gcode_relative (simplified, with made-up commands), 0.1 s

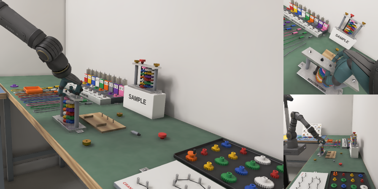R 472 -110 107, -7 32 -94, 100 1 -7, 15, tips 14 20 90, 14 59 91, 5 37 54. Base. Camera 124 -975 333, 61 76 -22, 78 -62 7

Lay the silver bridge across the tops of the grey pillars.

G91 G1 X0.0 Y0.0 Z0.0 A0.0 B0.0 C0.0 S0.6
